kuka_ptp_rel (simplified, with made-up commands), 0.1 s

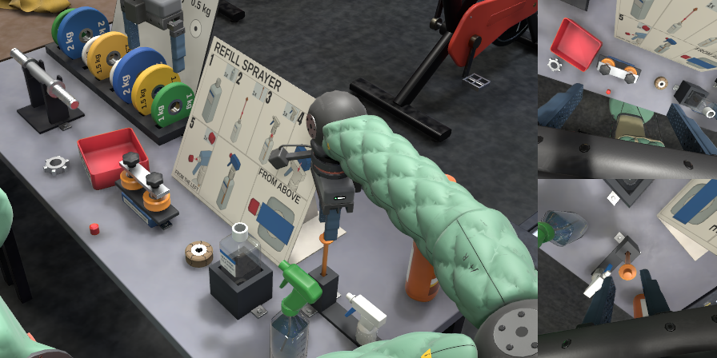R joints 136 49 -121 122 -63 81 -77, 611 -205 198, 0 0 -100, 64 77 0, 34. L joints 136 48 -105 113 -55 97 -118, 610 201 360, 0 0 -100, 0 -100 0, 110. Torso joints 486. Camera -117 -721 1028, 57 51 -64, 67 -74 1

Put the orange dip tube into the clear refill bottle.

R: PTP_REL {A1 -0.03, A2 -0.07, A3 -0.75, A4 0.42, A5 -0.44, A6 -0.81, A7 0.16}
L: PTP_REL {A1 -0.01, A2 0.03, A3 -0.01, A4 0.08, A5 -0.03, A6 -0.04, A7 0.03}
